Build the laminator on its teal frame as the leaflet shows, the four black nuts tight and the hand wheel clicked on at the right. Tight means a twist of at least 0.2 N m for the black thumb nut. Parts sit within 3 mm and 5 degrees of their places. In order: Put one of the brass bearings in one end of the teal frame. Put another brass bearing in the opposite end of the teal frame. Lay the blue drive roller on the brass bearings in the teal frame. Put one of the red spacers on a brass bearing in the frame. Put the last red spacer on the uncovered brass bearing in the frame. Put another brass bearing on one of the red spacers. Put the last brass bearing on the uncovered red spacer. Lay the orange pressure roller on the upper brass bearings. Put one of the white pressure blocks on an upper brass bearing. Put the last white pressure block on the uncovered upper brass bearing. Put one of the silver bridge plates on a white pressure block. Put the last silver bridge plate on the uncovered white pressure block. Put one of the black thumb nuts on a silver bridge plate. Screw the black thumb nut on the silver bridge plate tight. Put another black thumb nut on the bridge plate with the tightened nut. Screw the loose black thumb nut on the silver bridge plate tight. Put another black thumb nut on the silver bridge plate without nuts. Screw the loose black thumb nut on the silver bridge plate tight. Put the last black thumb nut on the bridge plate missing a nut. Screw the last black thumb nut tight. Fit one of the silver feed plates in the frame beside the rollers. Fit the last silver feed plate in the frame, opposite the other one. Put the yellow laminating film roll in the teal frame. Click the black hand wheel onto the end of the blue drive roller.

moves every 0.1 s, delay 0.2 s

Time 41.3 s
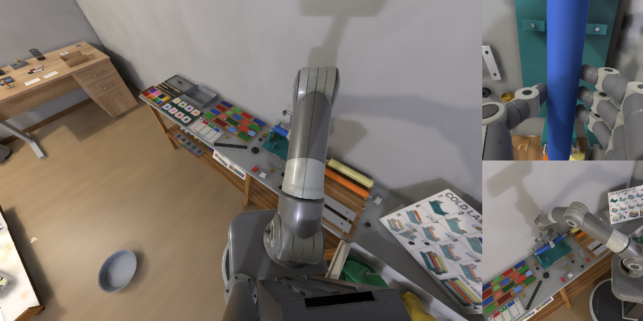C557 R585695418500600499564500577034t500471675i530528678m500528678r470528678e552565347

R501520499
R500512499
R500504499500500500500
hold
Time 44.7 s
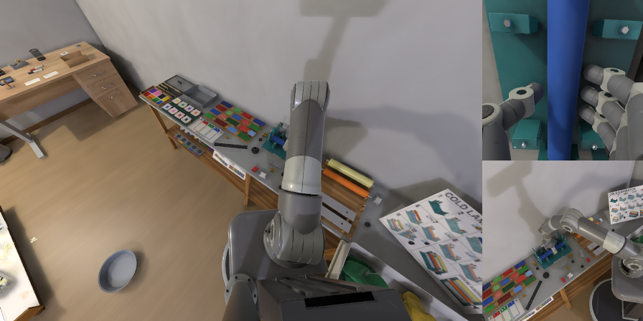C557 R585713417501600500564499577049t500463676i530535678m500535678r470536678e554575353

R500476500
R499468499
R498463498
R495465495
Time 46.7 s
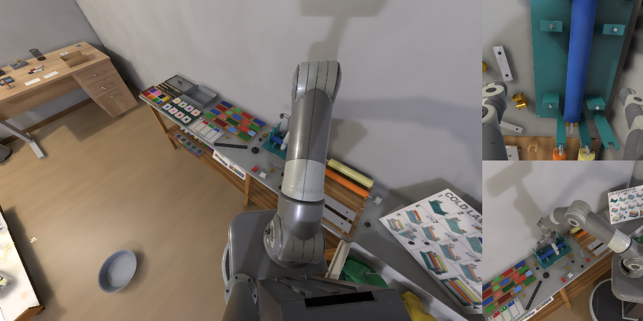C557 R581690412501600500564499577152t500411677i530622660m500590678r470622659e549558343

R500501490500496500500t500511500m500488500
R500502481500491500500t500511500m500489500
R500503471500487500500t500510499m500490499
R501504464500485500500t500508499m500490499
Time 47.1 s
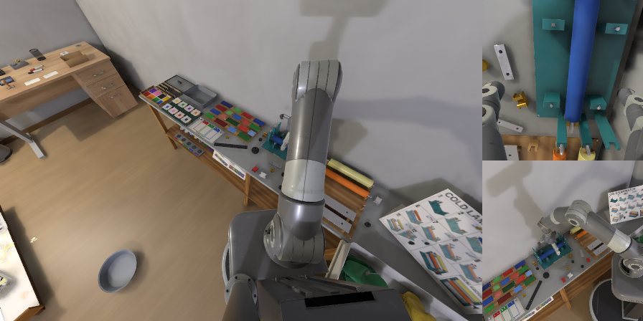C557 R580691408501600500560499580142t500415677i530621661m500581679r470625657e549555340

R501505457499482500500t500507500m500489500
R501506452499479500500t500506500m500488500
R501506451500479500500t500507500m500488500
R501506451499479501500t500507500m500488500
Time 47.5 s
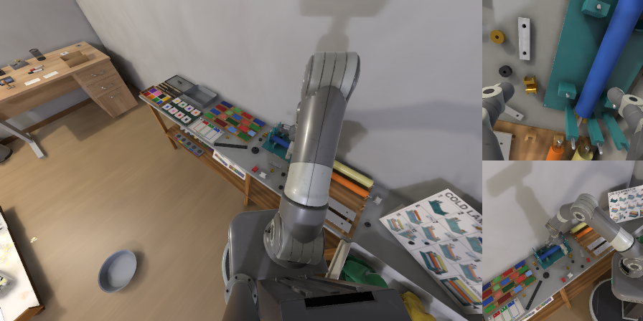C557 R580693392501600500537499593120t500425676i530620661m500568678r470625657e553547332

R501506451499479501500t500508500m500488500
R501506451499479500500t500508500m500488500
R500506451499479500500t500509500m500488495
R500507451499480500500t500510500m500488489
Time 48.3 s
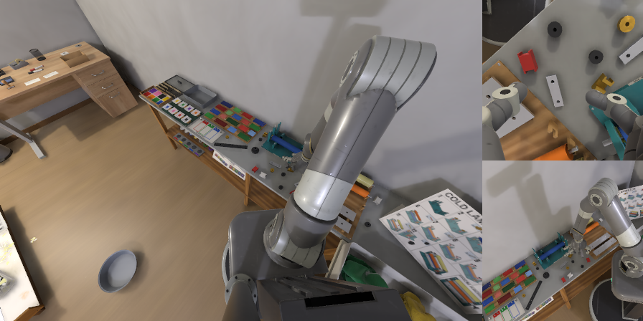C557 R580699348501600500472500596068t500444676i530620661m500535664r470625657e565537315

R501513482500492500500t500512488m500497500
R500513493t500512484
R500508498t500511488
Rt500505499i500503497m500494498r500498501
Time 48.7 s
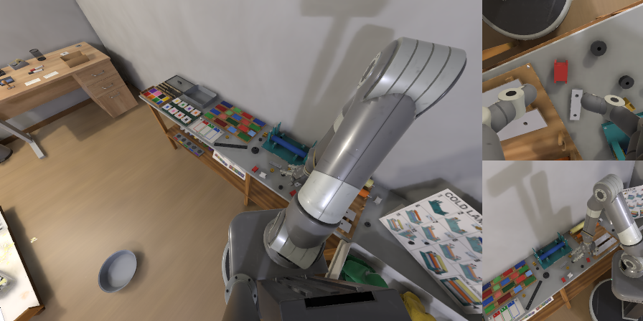C557 R580703336500600500456500590048t500459667i530620661m500531660r470625657e570539315

R500500500t500496504i500504496m500499500r500499500
Rt500499499m500501500r500501499
Rt500501497
Rt500504497
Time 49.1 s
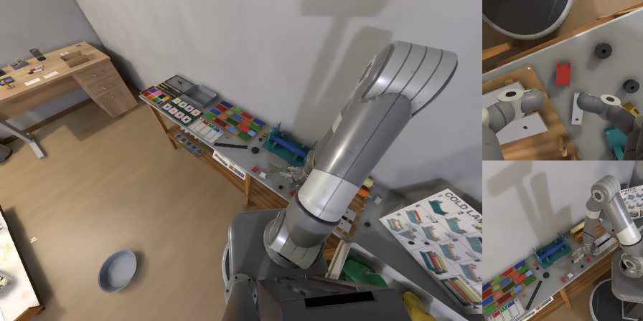C557 R581705336500600500456500590040t500464662i530619662m500527659r470623658e570539316

R500504499i500505495
R499512499t500503499
R499520500500499500500i500505496
R499524500t500501500
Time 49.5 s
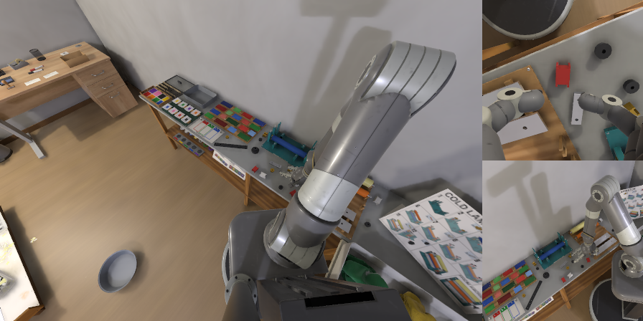C557 R581706336500600500456500590039t500467658i530619662m500529660r470625656e571541318

R499522500
R499518500i500504496
R500514500
R500510500
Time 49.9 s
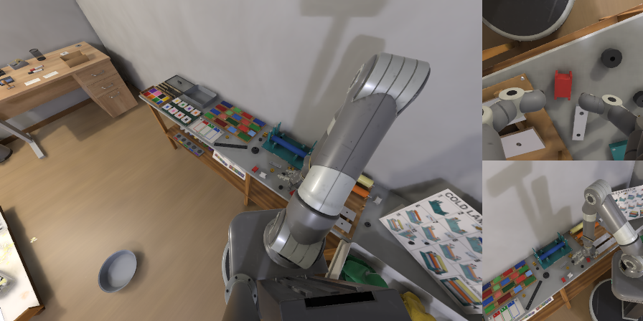C557 R580716336500600500456500590038t500468658i530623659m500529660r470625656e575549327

R500505500i500504496
hold
hold
R500500500t500505500i500503497m500496500
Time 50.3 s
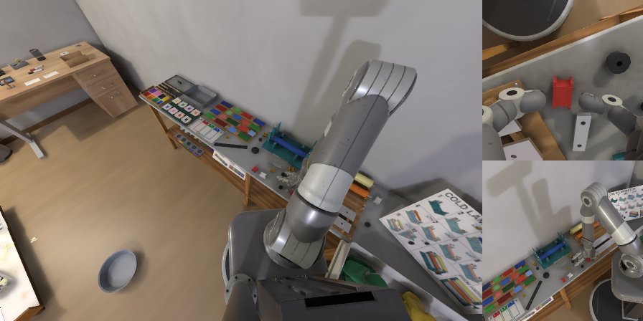C557 R580720336500600500456500590038t500468658i530622660m500529660r470625656e576552329

Rt500512500m500488500
Rt500512500
Rt500510500m500489500
Rt500507500m500495500
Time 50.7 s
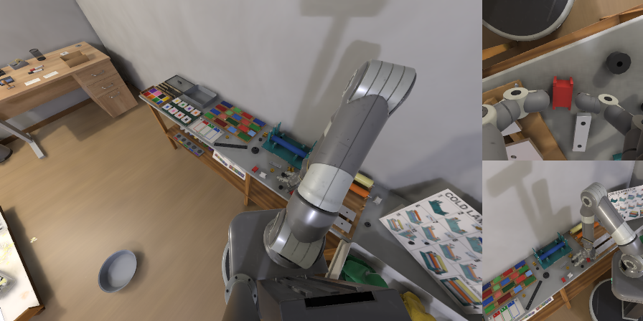C557 R580720336500600500456500590020t500477658i530621660m500520660r470625656e576552329

Rt500496499m500498499r500499501
Rt500497497i500502498m500495497r500496504
Ri500499500r500494505
R500499500t500502498i500498501m500494498r500494505
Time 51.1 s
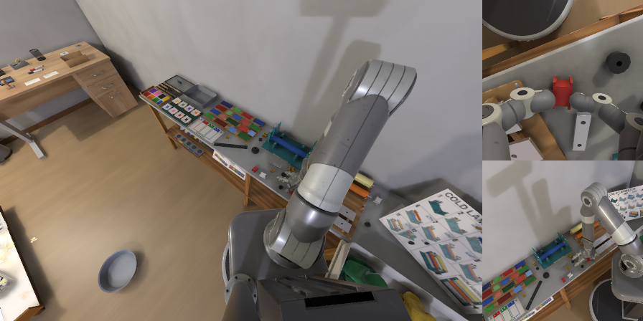C557 R580720336500600500456500590017t500477658i530620661m500517659r470624658e576552329

R500494500t500504499i500498501r500494505
R500489500t500505499i500499500m500494499r500492506
R499481502t500506498i500501500m500493497r500492506
R498475508500499500500t500506498i500501499m500491496r500494504
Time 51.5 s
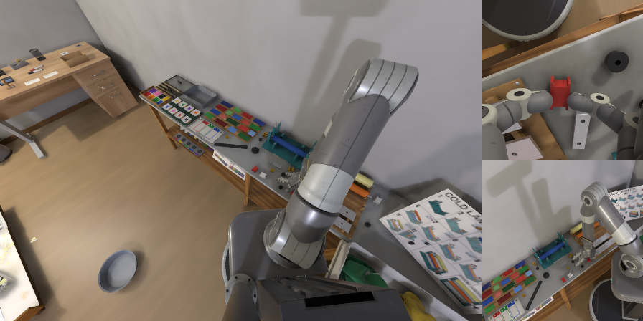C557 R580717336500600500456500590016t500476658i530612668m500516660r470616664e575550327

R495475520499498500500t500507497i500500499m500490495r500494504
R492477533499496500500i500496503m500489495r500494504
R491481543500495500500i500492505r500493504
R490484546500495500500
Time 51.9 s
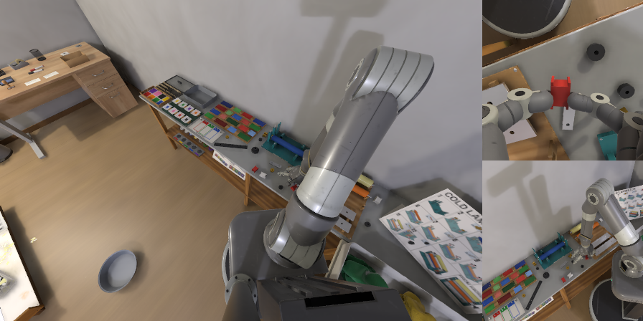C557 R578707345500600500453500588016t500477658i530611668m500516660r470608670e568542321

R489485547500495500500i500497502m500489494r500496502e485501507
R489485548500494500500i500496502r500495502e486503508
R489486548500494501500e490505509
R490486547500495501500i500498501r500495502e492506510
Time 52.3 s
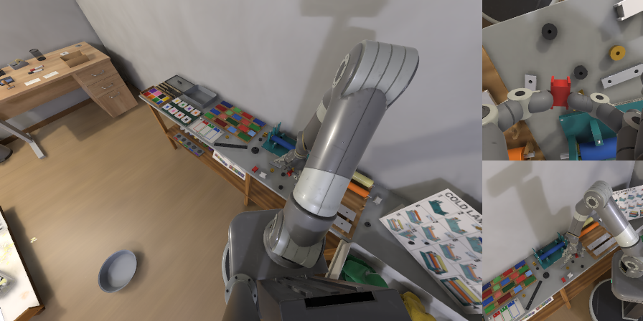C557 R574699366501600500445501584016t500477658i530604672m500516661r470601673e561542324

R490486547500495500500i500497501r500496502e493507511
R489485548501494500500
R490486547501494500500
R490486547501494500500i500496501
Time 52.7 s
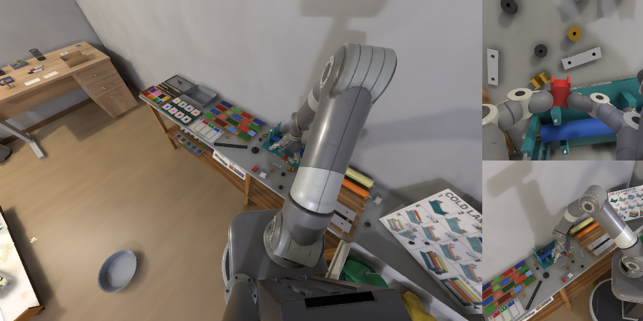C557 R569693387500600500438500579016t500477658i530599675m500516661r470596676e558545329

R490486547500495500500
R489485548500495500500
R490486547501494500500
R490486547501494500500
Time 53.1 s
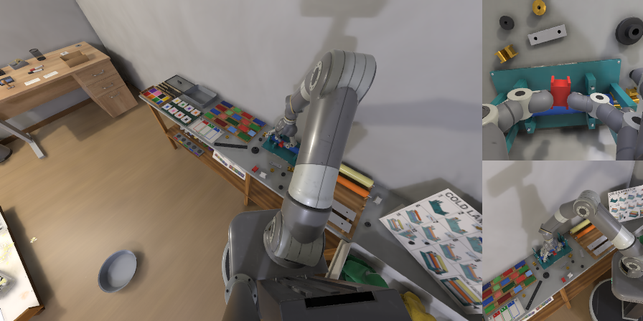C557 R565686408500600499432501573016t500477658i530595676m500516661r470595676e556551336

R489486548501495500500
R489489548501495500500
R490500543500495500500
R492511536500495500500
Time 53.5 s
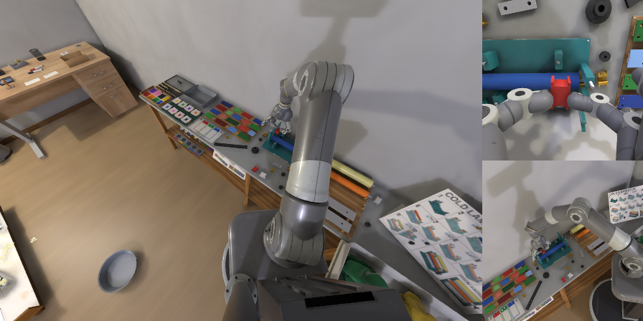C557 R560680429500600500426500567016t500477658i530595676m500516661r470595676e554561345

R495521522501497500500
R498526508
R501522500
R501514499
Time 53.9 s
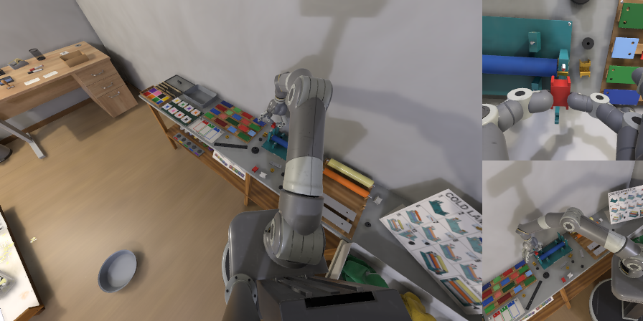C557 R558689440500600499423501564016t500477658i530595676m500516661r470595676e553574352

R501507500
hold
hold
hold
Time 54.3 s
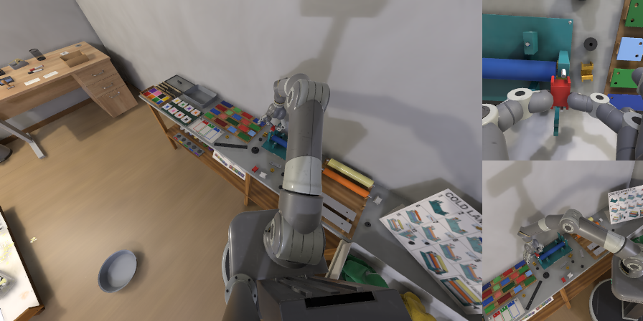C557 R558693440500600500423500564016t500477658i530595676m500516661r470595676e553576353

R499500500501500500500
hold
R499499500502500500500
R499499501502500500500
R499499501502500500500
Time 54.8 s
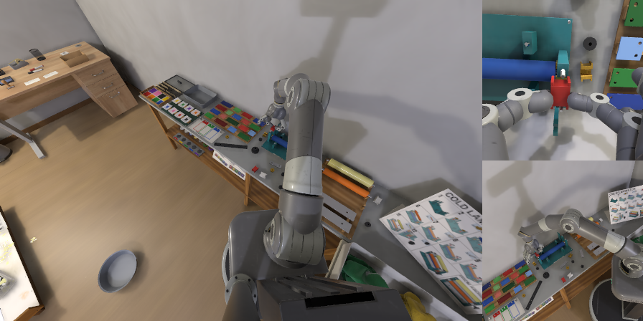C557 R558693440500600501423499564016t500477658i530595676m500516661r470595676e553575353

R499501500
R500502500t500507498i500499501m500488493
R501502500
R500504500
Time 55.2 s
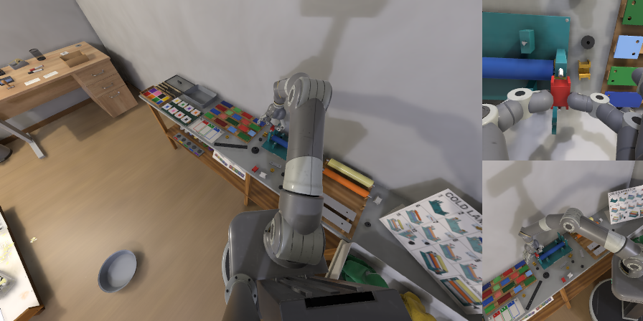C557 R558693440500600503423498564016t500477658i530595676m500516661r470595676e553574352

R500506500
R500507500
R500507500
R500507500
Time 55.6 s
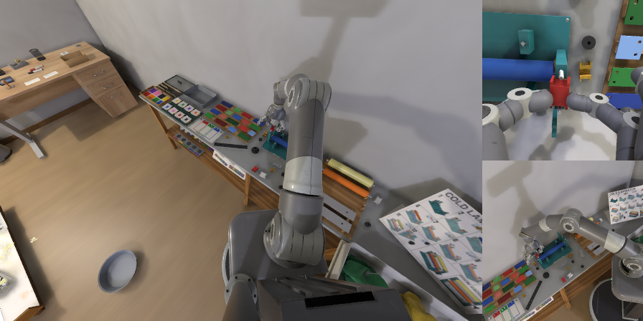C557 R558695440500600503423498564016t500476660i530594676m500515660r470595676e553576353

R500508500
R500510500
R500514500
R500518499
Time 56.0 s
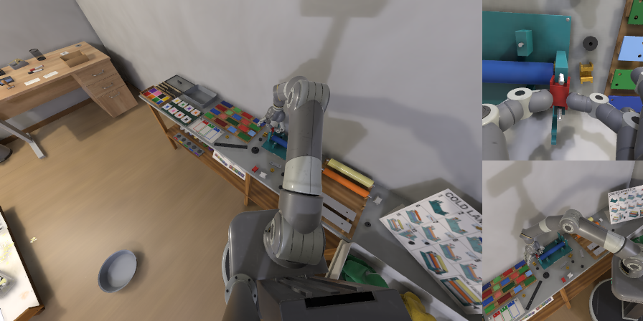C557 R558698440500600503423498564016t500476660i530594677m500515660r470595676e553578354

R500518499
R501514500
R501511500
R501507500
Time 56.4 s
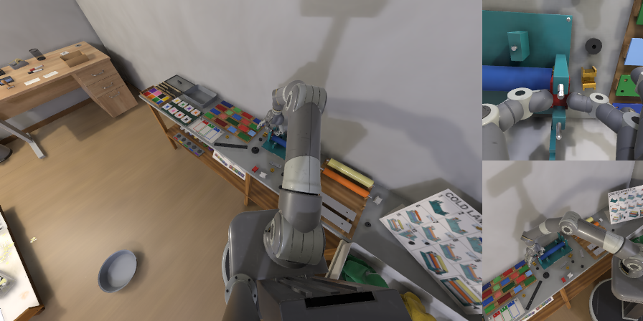C557 R558705440500600503423498564016t500476660i530594677m500515660r470595676e554582356

R500505499
hold
hold
hold
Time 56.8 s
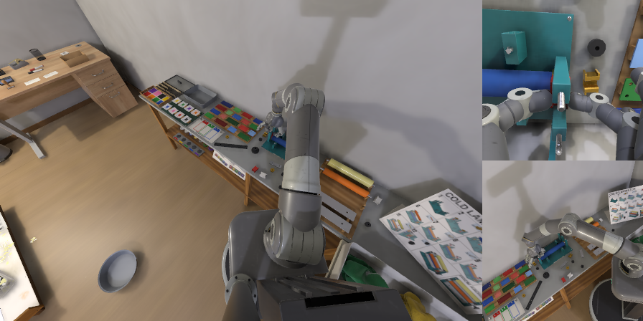C557 R558708440500600503423498564016t500476659i530594677m500515660r470595676e554584356

R501501500t500505497m500492496
R501502500t500502499m500497499
Rt500499500m500501500
Rt500497500m500502500
R500500500t500496500m500503499
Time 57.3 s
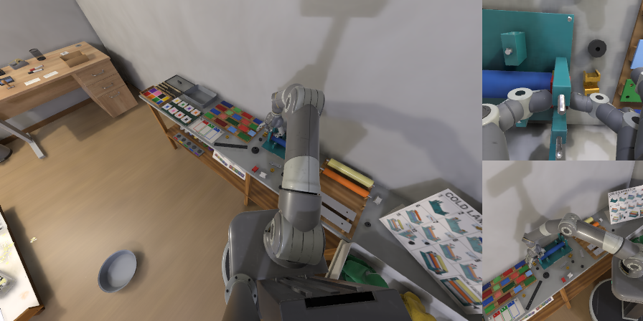C557 R558709440500600503423498564016t500477659i530594677m500516661r470595676e554584356

Rt500495500m500505500
Rt500493499i500515492m500510500r500514492
Rt500496499i500517491r500517491
Rt500499499i500517490r500517490
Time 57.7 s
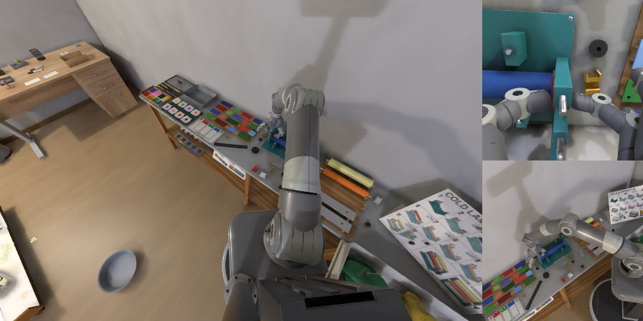C557 R558709440500600503423498564024t500472659i530595676m500520660r470595676e554584356

R499499500i500516489r500515489
Ri500513490r500513490
Ri500509492
Ri500505496r500505496
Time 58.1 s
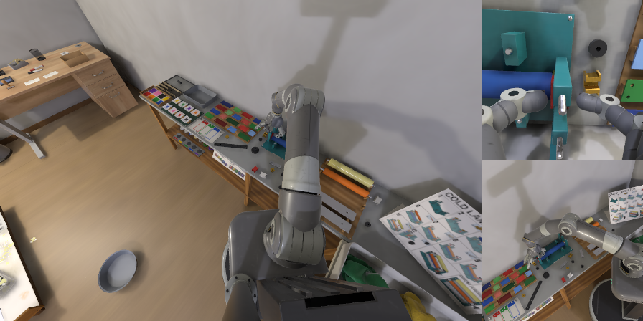C557 R558708440500600503423498564034t500470658i530618663m500527660r470617663e554584356

hold
R500498500i500501499
R500493500
R500486500i500501499
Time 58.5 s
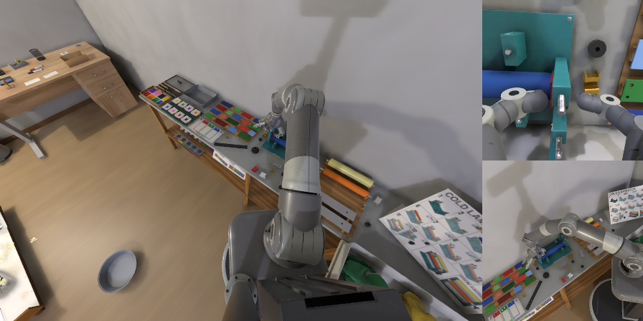C557 R558708440500600503423498564034t500470658i530625657m500527660r470625657e554583356

R500480500i500503498
R500475500i500505496
R500471500i500502498
R500472500
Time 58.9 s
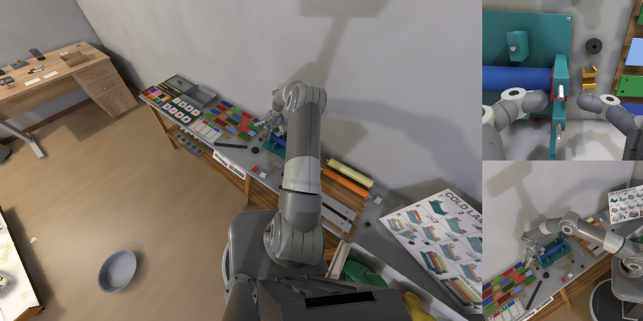C557 R558701440500600504423498564034t500470658i530623658m500527660r470625657e553578354

R500478500
R500486500i500502498
R500494500
hold
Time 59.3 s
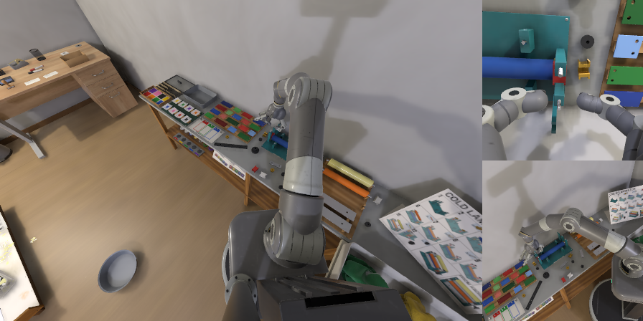C557 R558691440500600504423498564034t500470658i530623659m500527660r470625657e553573352

hold
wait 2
Rt500498503m500503503
Rt500486512m500516512
Rt500465520m500539519
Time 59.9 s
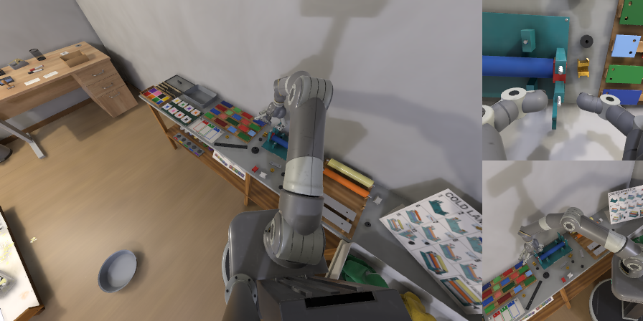C557 R558690440500600503423498564035t500470658i530623659m500528661r470625657e553573352

Rt500446515m500547514
Rt500454506m500540505
Rt500472499m500525499
Rt500487497m500514498
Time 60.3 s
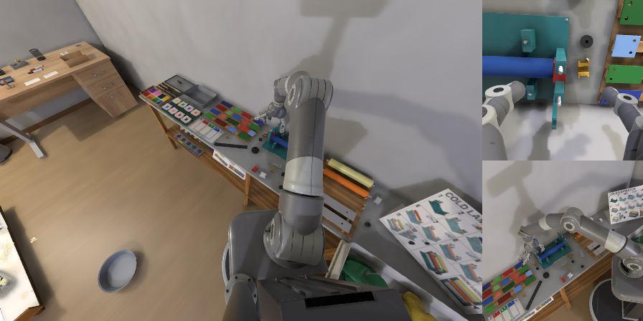C557 R558690440500600503423498564133t500420679i530623659m500577680r470625657e553573352

Rm500506499
hold
R498500496t500507499i500502498m500491500
R494501488t500511500m500488500
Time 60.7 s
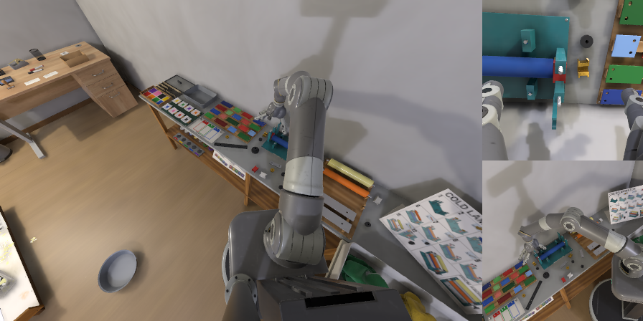C557 R558690440500600503423498564152t500408676i530623659m500591678r470625657e553573352

R490502479t500511499m500489499
R486503471499501500500t500509499m500490499
R483504465499502500500t500508500m500489500
R481505461t500507500m500488500
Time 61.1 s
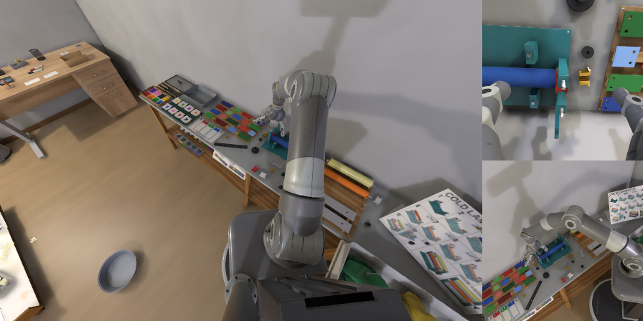C557 R553691432500600503423498564131t500421676i530622660m500576678r470625657e551566348

R480504458499501500500t500506500m500488500
R480504457499502500500t500507499m500488500
R480505457499502500500t500507499m500488500
R479505457498502500500t500508500m500488500
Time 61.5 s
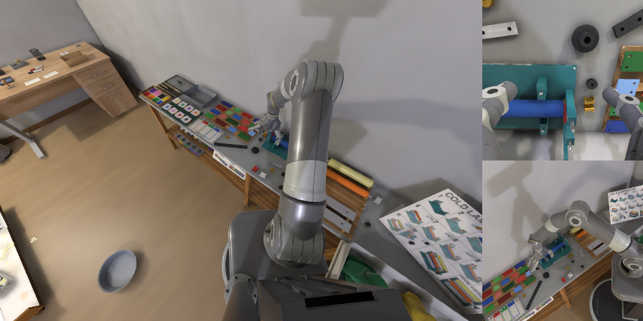C557 R545693414500600503425498566108t500429676i530622660m500561678r470625657e547555341

R479505458t500509500m500488500
R480505458499501500500t500509500m500488500
R480505458499502500500t500510500m500488500
R480505458t500510500m500488500
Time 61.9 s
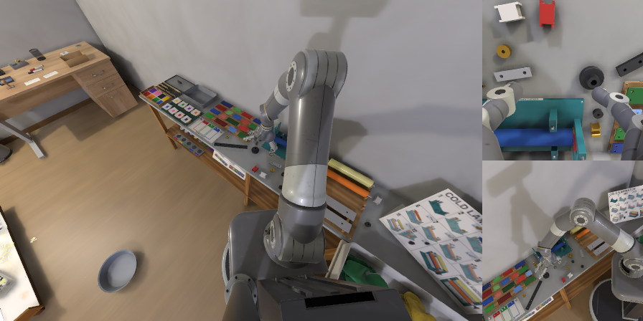C557 R535695395500600502427499568084t500438676i530622660m500546678r470625657e542547334

R482507462498501500500t500510500m500488500
R485509469t500510500m500489500
R489510479499501501500t500512500m500495500
R495513490t500512500m500496500
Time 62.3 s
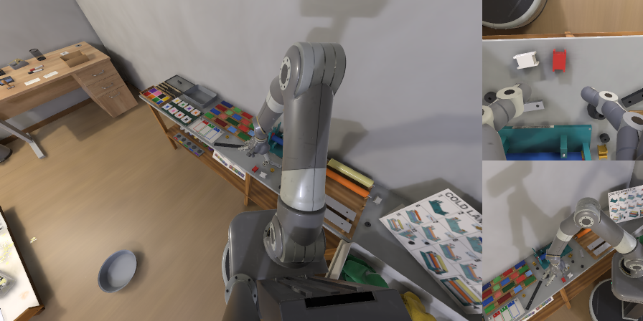C557 R527698378501600501428500569059t500449676i530622660m500532678r470625657e536543330

R499511497t500512500
R500505500t500512500
Rt500501500m500498500
Rt500503499i500501499m500493498r500498501
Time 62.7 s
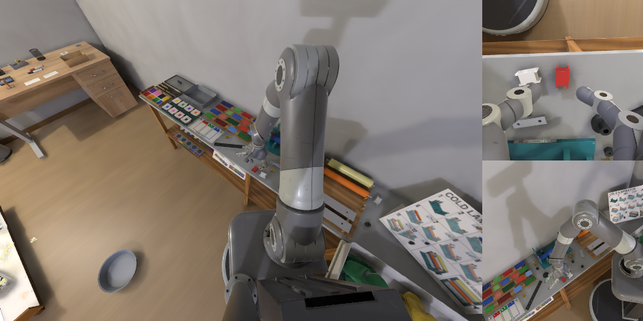C557 R525702376500600500429500570042t500463676i530622660m500528678r470625657e536545331

Rt500502500i500503497m500499500r500500499
Rt500506499i500502498m500496499r500499500
R500501500t500503500i500504497m500503501r500502499
R500508500m500501500
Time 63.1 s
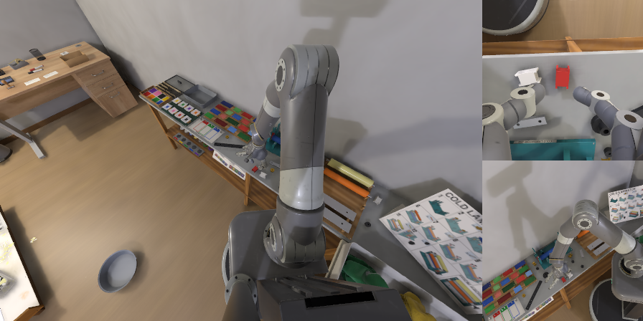C557 R525702376500600500429500570035t500466676i530621660m500524677r470623658e536545332

R500517500t500504499i500501499m500495499r500497503
R499522500t500503500i500502498m500502500r500499500
R499523500i500501499m500503501r500501499
R500521500
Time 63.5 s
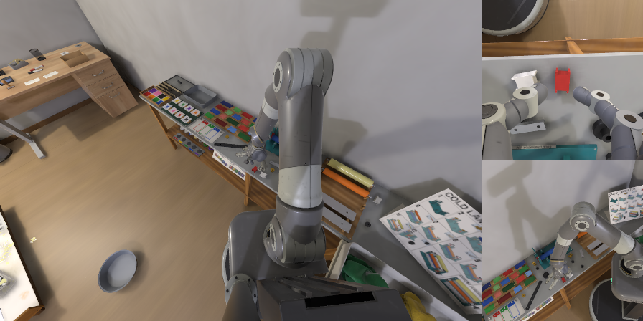C557 R525709376500600500429500570030t500470675i530624658m500523677r470622659e535550336

R500517500
R500511500m500501500
R500507500
R500503500
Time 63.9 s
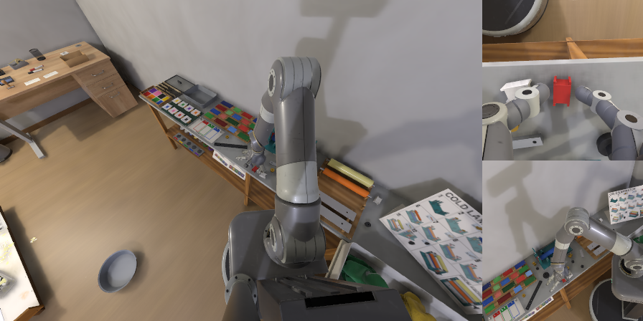C557 R525717376500600500429500570033t500471675i530624657m500527678r470625656e534555341

hold
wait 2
Rt500503500m500496500
Rt500507500m500493500
Rt500506498i500498502m500490497r500497503
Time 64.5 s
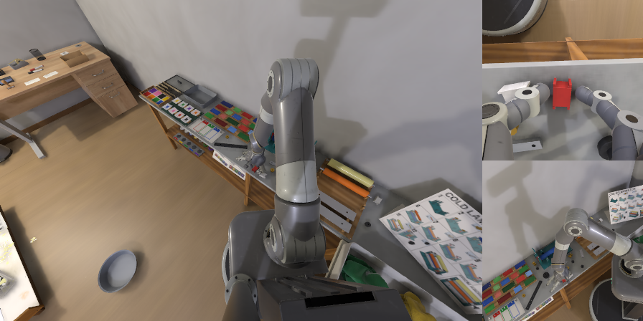C557 R525717376500600500429500570033t500471675i530625657m500527678r470625656e534556341

Rt500502500i500501500m500498500r500499500
hold
Rt500509498i500498502m500486496r500498501
Rt500518493i500494505m500471487r500498502
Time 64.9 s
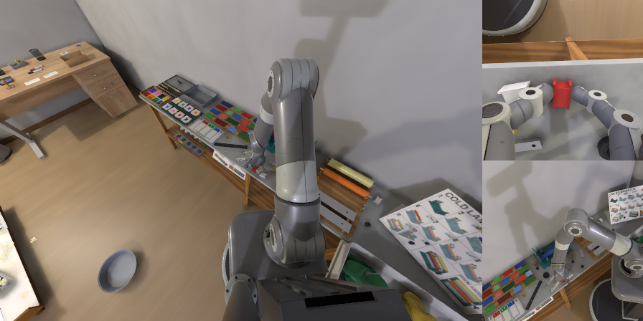C557 R525717376500600500429500570023t500475675i530625657m500521677r470623659e534556341

Rt500524490i500491508m500465482r500496504
R500499500i500492507r500494504
R500493500t500524490i500492506m500465482r500493505
R502486500t500523490i500493505r500492505
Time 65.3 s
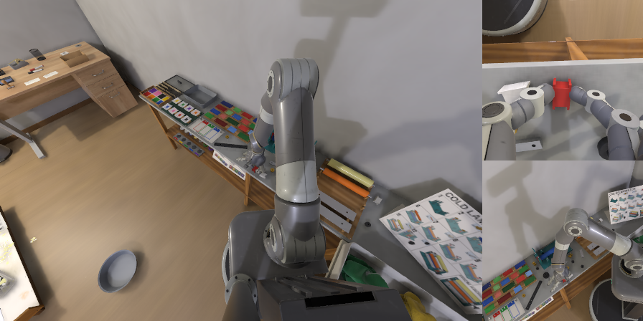C557 R525717376500600500429500570017t500478675i530618663m500518677r470616664e534556341

R509481502i500495503r500492505
R518479504r500492505
R530479507500499500500i500502499r500492504
R540480509
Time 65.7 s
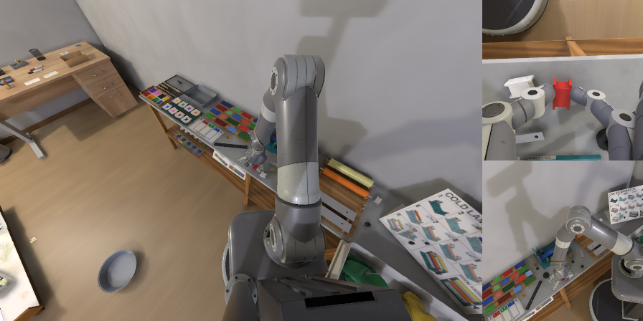C557 R528711376500600500428500570017t500478675i530605672m500518677r470606671e538550337

R545481510499499500500r500495502
R545483510499499500500r500495502
R545484510500498500500
R546483510
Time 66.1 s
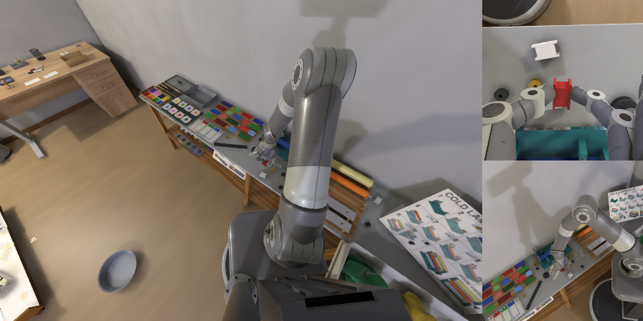C557 R545702380500600500427500569017t500478675i530607671m500518677r470598675e550546332

R546483511500499500500
R546484510500499499500
R545483510500499499500
R545483511500499500500
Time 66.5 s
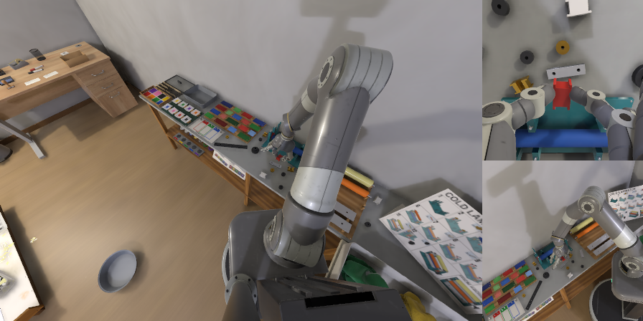C557 R566694384500600500426500567017t500478675i530607671m500518677r470595676e562544327

R545483511500499500500
R545484510500499500500
R545484510500499500500
R546485510500499499500
